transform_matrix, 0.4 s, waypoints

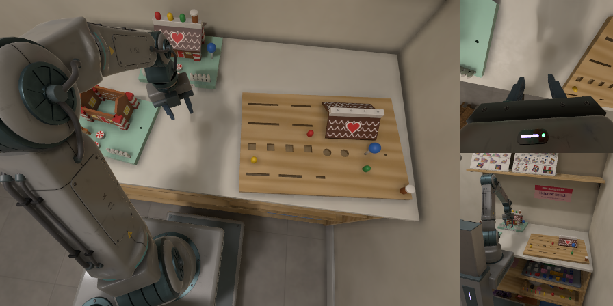R 484 46 158, -12 -13 -98, 45 -89 7, 48. Base. Camera 144 -149 797, 34 5 -94, 13 -99 0
matrix: 0.885 0.449 -0.121 0.484 0.434 -0.891 -0.133 0.046 -0.168 0.065 -0.984 0.158; gripper: 0.048
base: 0.000 0.000 0.000

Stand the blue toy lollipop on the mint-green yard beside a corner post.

matrix: 0.995 0.053 -0.083 0.482 0.049 -0.997 -0.052 -0.101 -0.085 0.048 -0.995 0.153
